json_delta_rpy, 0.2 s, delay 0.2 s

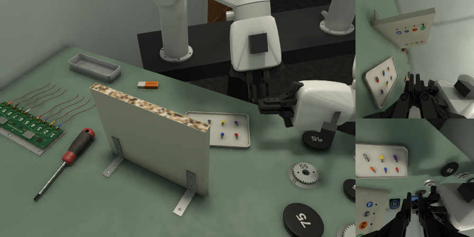R 545 -228 926, 53 0 -85, 19 97 12, 13. L 593 -218 917, -21 -98 0, -17 3 99, 3. Camera 997 -475 1339, -70 10 -71, 20 98 -6

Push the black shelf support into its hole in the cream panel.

{"right": {"position": {"x": -0.1, "y": 0.0, "z": -0.1}, "rotation": {"roll": -0.2, "pitch": -0.7, "yaw": -0.2}}, "left": {"grip": 0.00}}
